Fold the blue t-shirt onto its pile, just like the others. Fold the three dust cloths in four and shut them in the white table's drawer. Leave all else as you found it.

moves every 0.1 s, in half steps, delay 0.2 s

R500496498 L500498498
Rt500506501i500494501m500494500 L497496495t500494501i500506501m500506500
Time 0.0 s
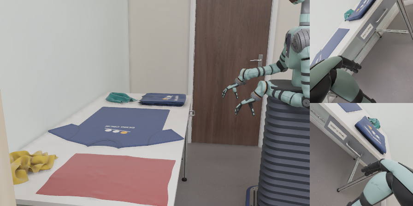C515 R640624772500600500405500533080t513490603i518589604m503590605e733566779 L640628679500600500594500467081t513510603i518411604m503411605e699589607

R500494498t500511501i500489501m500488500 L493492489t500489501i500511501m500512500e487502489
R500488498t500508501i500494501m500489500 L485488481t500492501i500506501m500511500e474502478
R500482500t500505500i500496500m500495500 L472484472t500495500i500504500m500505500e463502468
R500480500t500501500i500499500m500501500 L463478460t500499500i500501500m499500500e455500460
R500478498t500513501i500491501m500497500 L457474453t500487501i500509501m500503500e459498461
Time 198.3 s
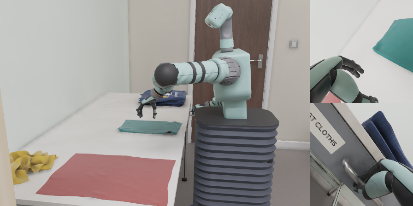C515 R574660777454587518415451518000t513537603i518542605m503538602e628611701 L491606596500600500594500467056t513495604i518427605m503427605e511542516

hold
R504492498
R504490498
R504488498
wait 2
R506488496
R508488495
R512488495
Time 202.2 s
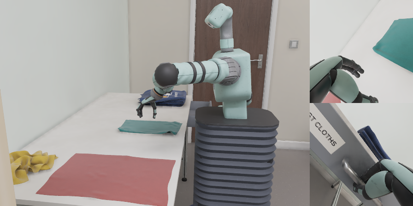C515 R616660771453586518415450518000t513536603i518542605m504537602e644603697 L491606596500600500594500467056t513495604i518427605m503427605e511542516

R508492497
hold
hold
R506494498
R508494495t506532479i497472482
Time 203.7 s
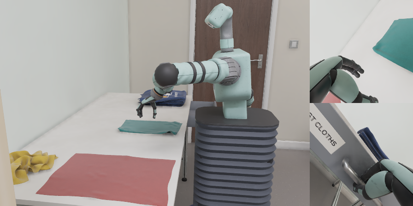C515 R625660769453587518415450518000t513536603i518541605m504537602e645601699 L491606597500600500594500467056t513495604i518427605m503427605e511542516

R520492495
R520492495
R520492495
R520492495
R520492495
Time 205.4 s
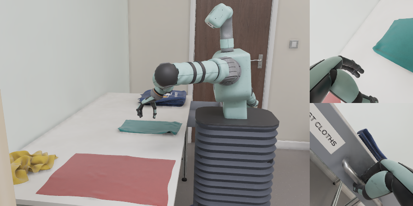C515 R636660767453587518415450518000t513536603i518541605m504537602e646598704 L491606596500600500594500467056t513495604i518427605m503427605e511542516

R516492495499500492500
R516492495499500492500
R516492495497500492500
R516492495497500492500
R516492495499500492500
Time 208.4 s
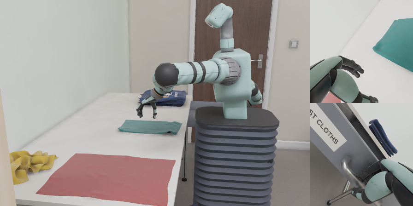C515 R650659765476596515406474520012t513526604i518553605m505550603e653594699 L491606596500600500594500467056t513495604i518427605m503427605e511542516

R504472496m499507502
R506466496m499505501
R508466494m499502500
R508468494m500499500
R508470495m500497500
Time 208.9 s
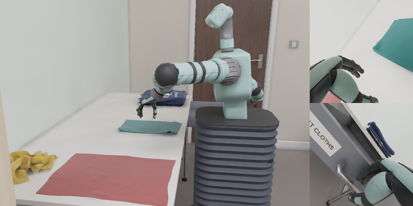C515 R651653764477596515406474520029t513519604i518559605m503563606e656592696 L491606596500600500594500467056t513495604i518427605m503427605e511542516

R506476496
R504484498
hold
hold
hold
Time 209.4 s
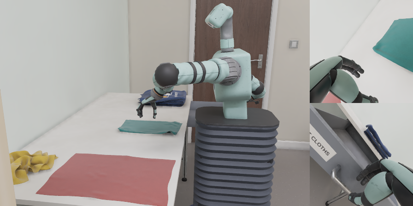C515 R653648763476596515406474520028t513519604i518559605m503560605e659590692 L491606596500600500594500467056t513495604i518427605m503427605e511542516

hold
hold
R498500498
R498502500
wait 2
R500496498t500499500i500501500m500501500
R498488498t500494500i500506500m500506500 L500498500t500501500i500498500m500498500
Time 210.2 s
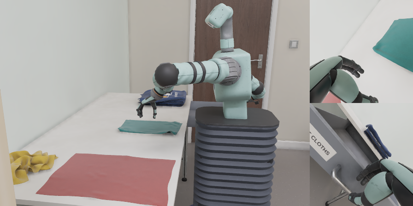C515 R652648764476596514406474520028t513519604i518559605m503560605e658590693 L491606596500600500594500467056t513495604i518427605m503427605e511542516

R496478500500500498500t500488500i500512500m500512500
R490464501t500486500i499514500m500514500 L500500502i500499500
R482448501498500498500 L500500506
R474430502496500496500 L501500508
R464418500496500494500i500501500 L499502510
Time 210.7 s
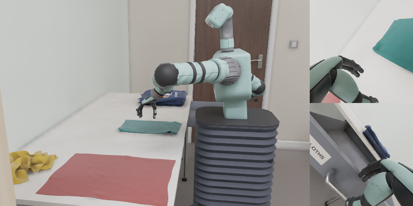C515 R651642764478596514405475521053t513507605i518572605m503572606e660588691 L491606597500600500594500467058t513496604i518425605m503425605e511542517

R446420499498500494500 L499502510
R426430499498498496500 L499502510
R412442498 L499500508
R406454498496496500500 L500500506
R402462498496496500500e497498520 L500500506
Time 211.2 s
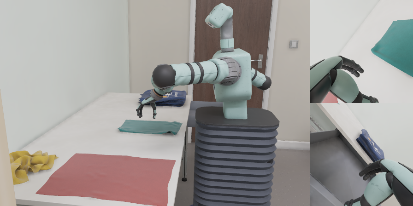C515 R636623764484598511404482521059t513503604i517575605m503575605e666580685 L490607600500600500594500467058t513496604i518425605m503425605e509543520

R400466496498496500500e493504522 L500500506
R400468496 L500498506
R400470496498498500500 L500498506
R399470494498496500500 L500500506
R399470494498496500500 L501500508
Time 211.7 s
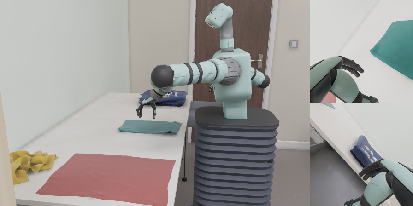C515 R608614763485599508403484519059t513503604i517575605m503575605e666579690 L490608602500600500594500467058t513496604i518425605m503425605e508544522

R399470490498496500500e481496555 L501500508
R401474484498496498500e476502556 L501500508
R402478476 L499500510
R402480468498498500500 L499502510
R405482460498496500500 L501502510
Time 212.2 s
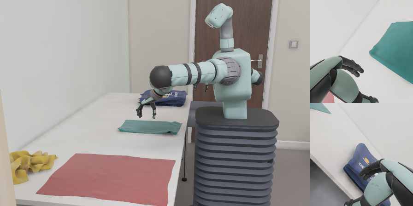C515 R583607760487599506402486516059t513503604i518575605m503575605e661577705 L490609604500600500594500467058t513496604i518425605m503425605e506545524

R409488452500496498500 L501502512
R412492443500496498500e457504551 L501502512
R416494439498496498500e451510549 L501502512
R420498435498496498500 L501502514
R422500433500496498500 L501502514
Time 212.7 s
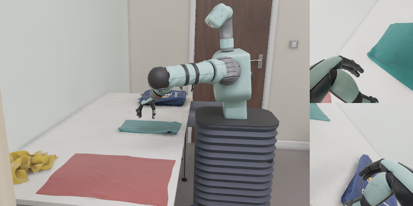C515 R554604747489599504401489513059t513503604i518575605m503575605e651576721 L489610608500600500594500467058t513496604i518425605m503425605e504547528

R422498433500496498500 L499502514
R422498433498496498500e415506552 L499504514
R421500431498496498500e407510546 L499506514
R421502431498496498500e398508541 L501506514
R425506427498496498500e394510531 L501506514
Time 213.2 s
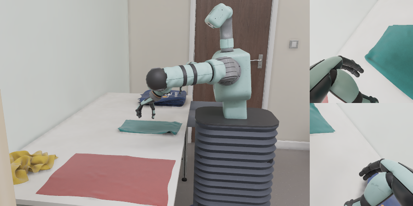C515 R531605729492600502401492510059t513503604i518575605m503575605e632577735 L489612613500600500594500467058t513496604i518425605m503425605e503548532

R431510424498496498500e393520519 L501508514
R437514420498496498500e394530505 L501510516e493506520
R440518416498496498500e397540489 L499512518
R446524413498494498500e404548472 L499514520
R454530411500492496500e411554462 L501520520
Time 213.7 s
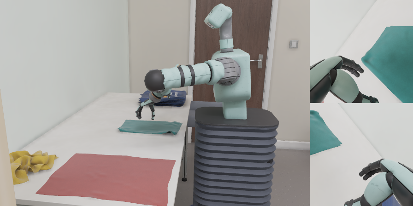C515 R512609708495600501400495507059t513503604i518575605m503575605e603581742 L488615618500600500594500467058t513496604i518425605m503425605e501551538

R460534408500492496500 L501522518
R464536406498494498500 L501522518
R468536410498494498500 L501522518
R473534418500494498500 L501520516
R477528429500496498500 L503516514
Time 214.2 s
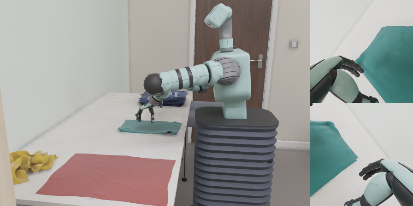C515 R500619683498600501400498502059t513503604i518575605m503575605e579595731 L488622624500600499594500467058t513496604i518425605m503425605e500555544

R482522445 L503512510
R490514463498498500500 L503506508
R497506478 L502502504
R499502490500498500500 L502500502
hold
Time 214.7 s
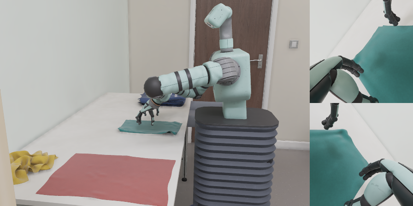C515 R494626668500600500400500499059t513503604i518575605m503575605e569603719 L488626627500600500594500467058t513496604i518425605m503425605e500559548

hold
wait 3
R504496500
hold
hold
hold
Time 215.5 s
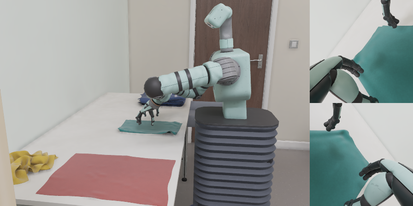C515 R494626668500600501400500498059t513503604i518575605m503575605e569603718 L488626627500600500594500467058t513496604i518425605m503425605e500560548

R502498498 L502498498
R502502498 L502500500
R502506498 L500506500
R502508498 L500510500
R502512498 L502512500
R504516496 L502516500
R504518496 L500518500
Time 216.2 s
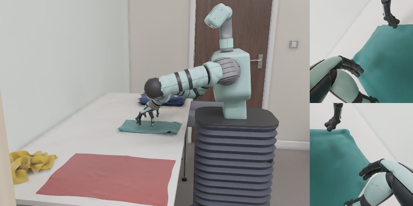C515 R494628667500600501400500498059t513503604i518575605m503575605e569603718 L487628627500600500594500467058t513496604i518425605m503425605e501561549

R502518496 L500518500
R502518496 L500518500
R504518496 L500518500
R504514498 L500514500
R502508498 L500508500
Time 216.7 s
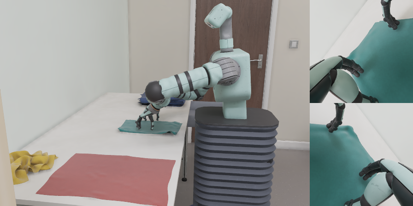C515 R495633667500600501400500498059t513503604i518575605m503575605e571605717 L487633628500600500594500467058t513496604i518425605m503425605e502565549

R502504498 L500504498
R502502498 L502502498
hold
Rm501499500
hold
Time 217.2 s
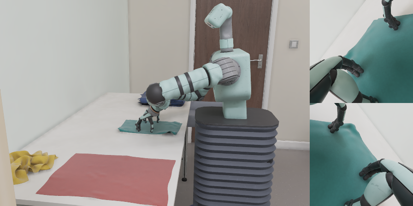C515 R495636666500600501400500498059t513503604i518575605m503575605e572606717 L487636628500600500594500467058t513496604i518425605m503425605e502567550

hold
Rt500503500i500497500m500497500 Lt500497500i500503500m500503500
Rt500505500i500495500m500495500 Lt500494500i500505500m500505500
Rt500505500 Li500505500
Rt500505500i500495500m500495500 Lt500495500i500505500m500505500
Rt500505500i500495500m500495500 Lt500495500i500505500m500505500
Rt500505500i500495500m500495500 L500500500t500495500i500505500m500505500
